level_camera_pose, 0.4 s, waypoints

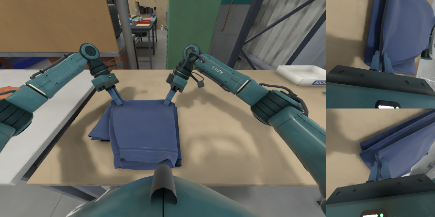R 16 317 382, -45 84 -29, -2 -34 -94, 9. L -192 319 386, 43 84 -33, -3 -35 -94, 9. Base. Head 0 43. Camera 378, 0 68 73, 100 0 0
R504579346455584471498466406009 L452580346543584467497465406009 B500500500 E500500

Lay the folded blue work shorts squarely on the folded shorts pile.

R504580347455584470498465406005 L452581348543584467497465406005 E499500
